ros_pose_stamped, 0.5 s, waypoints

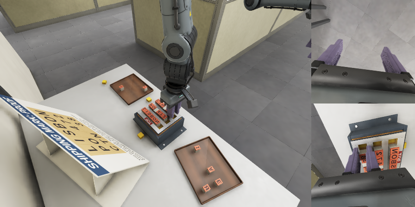R 124 -563 97, 0 1 -100, -35 -94 -1, 19. L 532 -58 217, 0 0 -100, 0 100 0, 94. Camera 257 -915 561, -34 57 -74, 87 50 -2
right_pose: {position: {x: 0.1240, y: -0.5633, z: 0.0970}, orientation: {x: -0.984, y: 0.176, z: 0.000, w: 0.003}}
right_gripper: {position: 0.0187}
left_pose: {position: {x: 0.5315, y: -0.0575, z: 0.2168}, orientation: {x: 0.000, y: 1.000, z: 0.000, w: 0.000}}
left_gripper: {position: 0.0940}

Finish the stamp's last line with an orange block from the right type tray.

right_pose: {position: {x: 0.1220, y: -0.5643, z: 0.0870}, orientation: {x: -0.984, y: 0.176, z: 0.000, w: 0.003}}
right_gripper: {position: 0.0089}
left_pose: {position: {x: 0.5314, y: -0.0576, z: 0.2172}, orientation: {x: -0.003, y: 1.000, z: 0.000, w: 0.000}}
